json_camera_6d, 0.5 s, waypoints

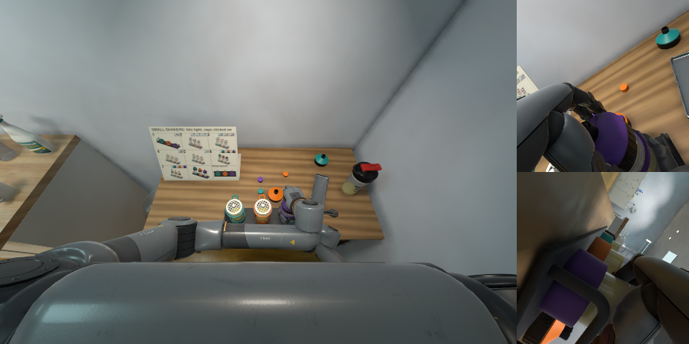R 123 169 811, -37 -71 60, -93 32 -20, 29, tips 16 13 122, 25 64 126, 6 53 123, -14 60 120. L 139 129 692, 0 53 85, 16 84 -52, 69, tips 17 -7 124, 28 -92 125, 6 -94 125, -14 -43 56. Base. Head 0 58. Camera 1651, 0 -53 -85
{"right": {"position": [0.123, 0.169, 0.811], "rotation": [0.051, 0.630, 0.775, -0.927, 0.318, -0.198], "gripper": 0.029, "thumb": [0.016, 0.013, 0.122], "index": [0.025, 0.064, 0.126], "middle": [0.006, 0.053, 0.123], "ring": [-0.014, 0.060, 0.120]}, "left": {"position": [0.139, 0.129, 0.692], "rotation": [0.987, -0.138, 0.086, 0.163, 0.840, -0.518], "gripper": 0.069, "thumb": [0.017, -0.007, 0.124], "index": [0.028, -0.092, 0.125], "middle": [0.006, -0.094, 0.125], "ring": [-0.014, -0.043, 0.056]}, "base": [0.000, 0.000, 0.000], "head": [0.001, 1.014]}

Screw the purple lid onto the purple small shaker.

{"right": {"position": [0.124, 0.169, 0.811], "rotation": [0.053, 0.630, 0.774, -0.927, 0.319, -0.196], "gripper": 0.015, "thumb": [0.021, 0.055, 0.111], "index": [0.022, 0.029, 0.112], "middle": [0.006, 0.041, 0.118], "ring": [-0.014, 0.058, 0.119]}, "left": {"position": [0.139, 0.133, 0.698], "rotation": [0.987, -0.139, 0.086, 0.163, 0.840, -0.518], "gripper": 0.055, "thumb": [0.019, -0.039, 0.119], "index": [0.027, -0.075, 0.125], "middle": [0.006, -0.076, 0.123], "ring": [-0.013, -0.043, 0.056]}, "base": [0.000, 0.000, 0.000], "head": [0.000, 1.013]}
